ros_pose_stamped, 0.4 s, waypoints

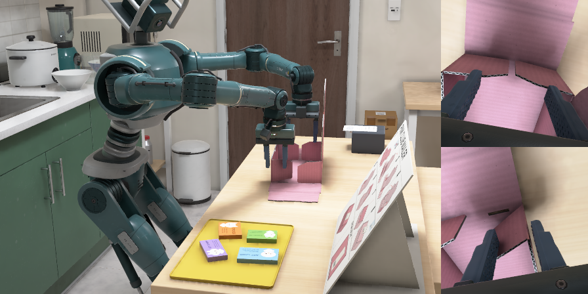R 467 -102 60, 0 17 -98, -100 -3 -1, 40. L 522 116 82, 1 0 -100, 100 1 1, 75. Base. Camera 700 -1853 609, -22 94 -27, 98 22 -2
right_pose: {position: {x: 0.4667, y: -0.1025, z: 0.0598}, orientation: {x: -0.717, y: 0.692, z: 0.059, w: 0.064}}
right_gripper: {position: 0.0395}
left_pose: {position: {x: 0.5218, y: 0.1158, z: 0.0821}, orientation: {x: 0.702, y: 0.712, z: 0.001, w: 0.003}}
left_gripper: {position: 0.0754}
base: {forward: 0.0000, left: 0.0000, turn_left: 0.000}

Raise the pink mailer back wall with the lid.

right_pose: {position: {x: 0.4620, y: -0.0763, z: 0.0587}, orientation: {x: -0.716, y: 0.692, z: 0.060, w: 0.065}}
right_gripper: {position: 0.0170}
left_pose: {position: {x: 0.5210, y: 0.1173, z: 0.0669}, orientation: {x: 0.702, y: 0.712, z: -0.007, w: -0.004}}
left_gripper: {position: 0.0764}
base: {forward: 0.0005, left: -0.0007, turn_left: 0.000}
